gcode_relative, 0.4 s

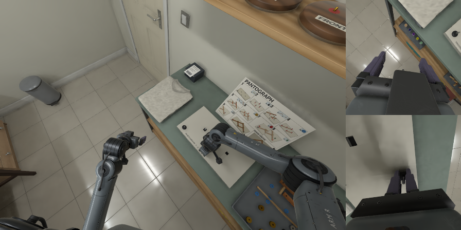R 411 -152 30, 0 -7 -100, -78 62 -5, 17. L 369 260 163, 47 2 -88, 1 -100 -2, 94. Base. Camera 220 14 865, 42 10 -90, 23 -97 0

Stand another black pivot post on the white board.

T1 G91 G1 X0.5 Y-2.3 Z-4.0 A3.1 B0.3 C0.0 S9.6
